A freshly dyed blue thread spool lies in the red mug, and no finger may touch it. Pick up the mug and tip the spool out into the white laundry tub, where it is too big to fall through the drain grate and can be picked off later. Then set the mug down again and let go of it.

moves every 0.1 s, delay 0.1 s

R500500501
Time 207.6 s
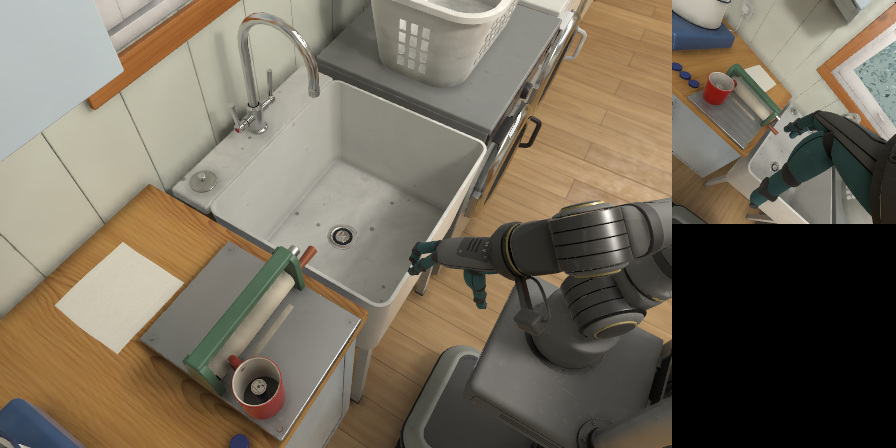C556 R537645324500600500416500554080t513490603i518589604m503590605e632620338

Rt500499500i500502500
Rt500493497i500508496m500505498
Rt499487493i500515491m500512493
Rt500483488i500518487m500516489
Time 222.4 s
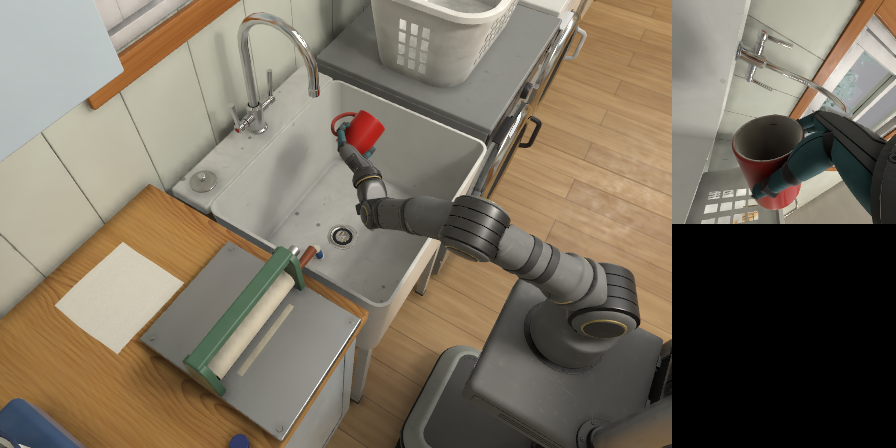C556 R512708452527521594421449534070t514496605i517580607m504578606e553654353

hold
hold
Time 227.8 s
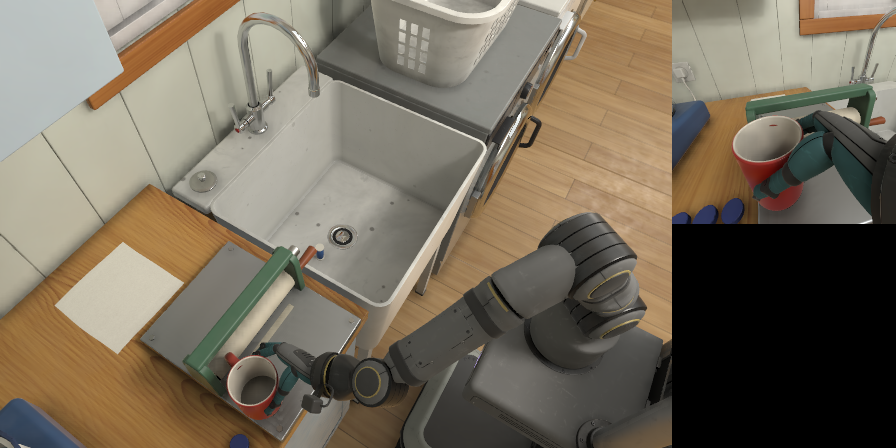C556 R470698306431565467457500590070t512496605i518580607m503578607e575628325

hold
hold
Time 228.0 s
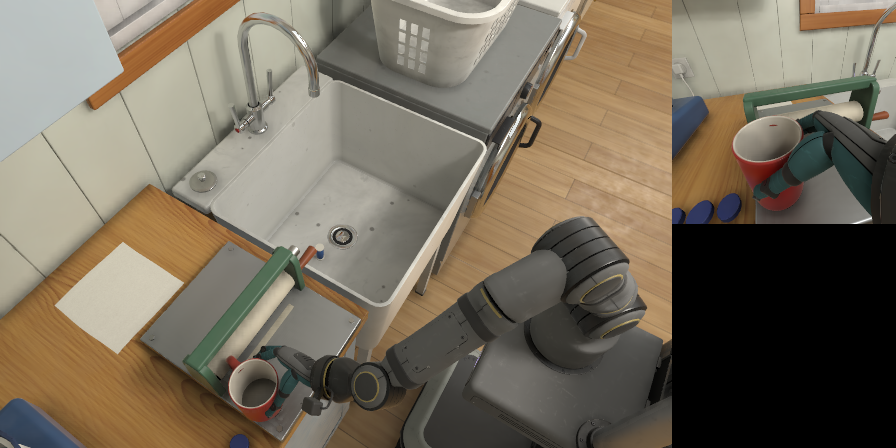C556 R470701306431565467457500590070t512496605i518580607m503578607e574628325

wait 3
R500499502
hold
hold
R499499502t502522502i500489501m500490499
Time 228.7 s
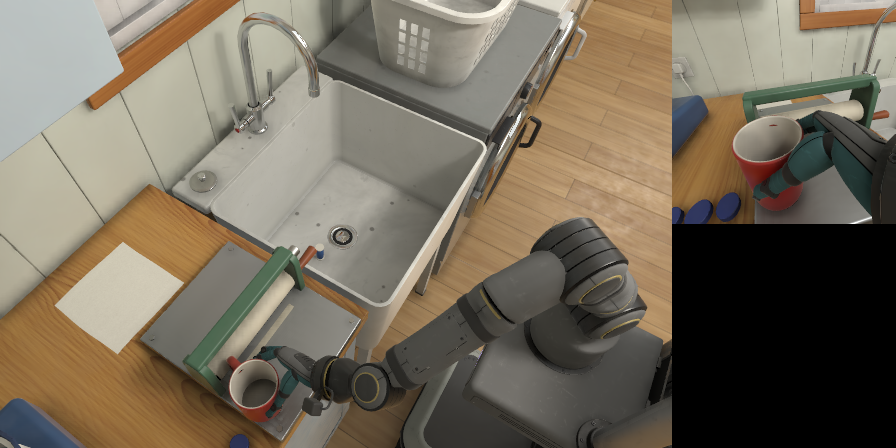C556 R469701306431564467457500590072t512495605i518580606m503578607e574628325

Rt500501500i500499500m500500501
Rt500499500i500501500m500501500
Rt500499500i500502500m500502500
Rt501500500i500502500m500502500
Rt501501500i500502500m500503500
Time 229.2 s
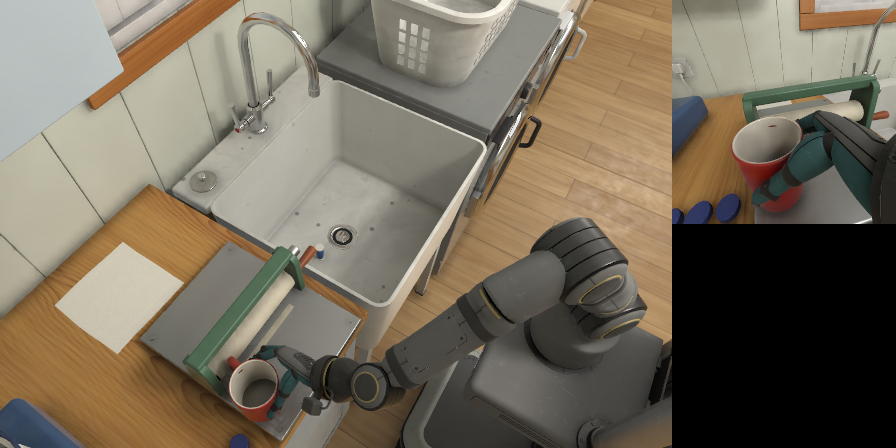C556 R469701306431564467457500590079t511491604i517584606m503580607e574628325

Rt501494497i500509496m500512498
Rt499487493i500516491m500516494
Rt499487492i501518489
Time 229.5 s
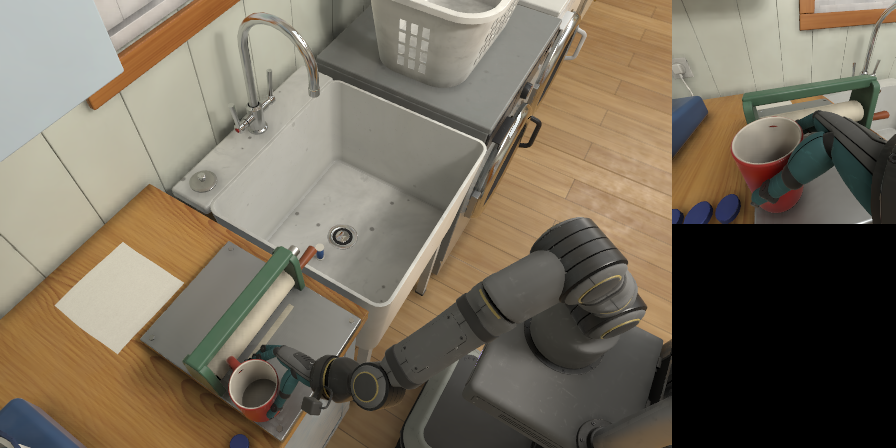C556 R469701306431564467457500590080t512489602i517587605m503586606e574628325

Rt501494496i500510493m500508496
Rt503500500i500501499
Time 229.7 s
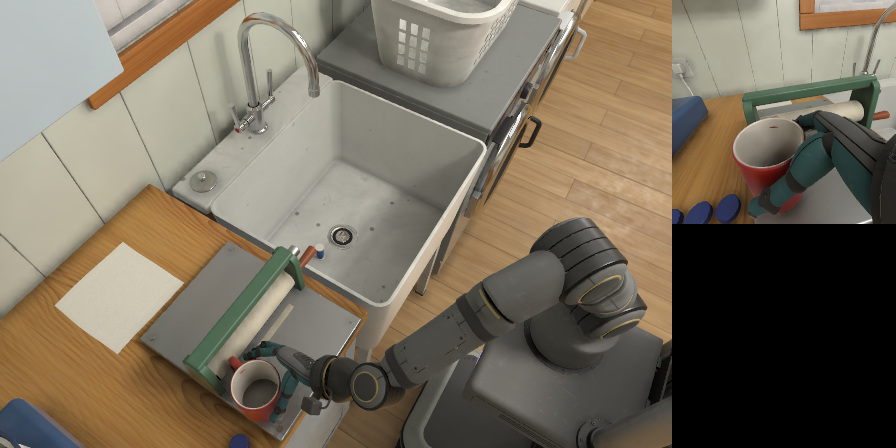C556 R469701306431564467457500590080t511480597i518599598m503595602e574628325

Rt502502502
Ri500497503
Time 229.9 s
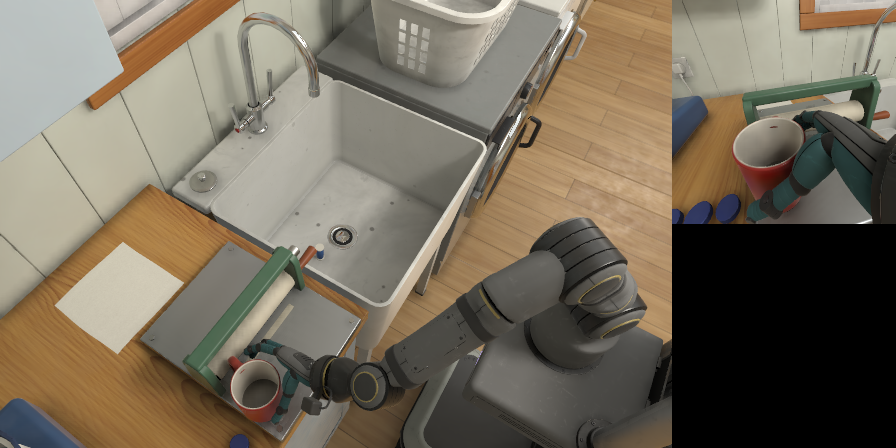C556 R469701306431564467457500590080t513480598i518599598m503597601e574628325

hold
R503496502
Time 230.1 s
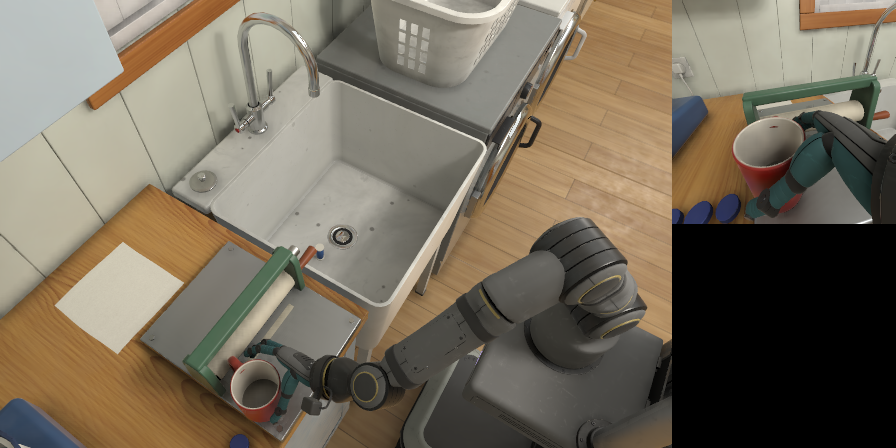C556 R469701306431564467457500590080t513481599i518598599m503597601e574628325

R508491504
R515480508
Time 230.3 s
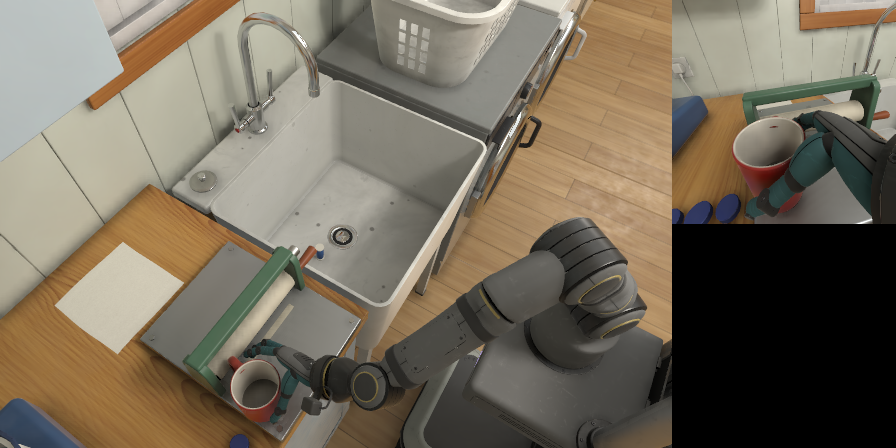C556 R470700306431565467457500590080t513482599i518597600m503597601e575628325

R522469512
R526460514
